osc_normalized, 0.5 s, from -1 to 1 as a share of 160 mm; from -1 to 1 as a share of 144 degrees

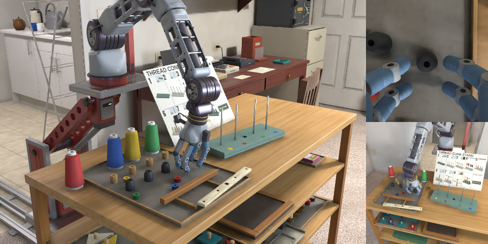R 781 -173 30, -21 0 -98, 4 100 0, 39, tips 18 -28 147, 18 27 147, -18 27 147, -18 -27 147. Base. Camera 1521 -1093 564, -61 73 -32, 77 64 0

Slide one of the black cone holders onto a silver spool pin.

[0.001, -0.003, -0.008, 0.000, 0.000, 0.000, 0.61, 0.000, 0.056, 0.000, 0.000, -0.034, 0.000, 0.000, -0.055, 0.000, 0.000, 0.054, 0.000, 0.000, 0.000, 0.000]
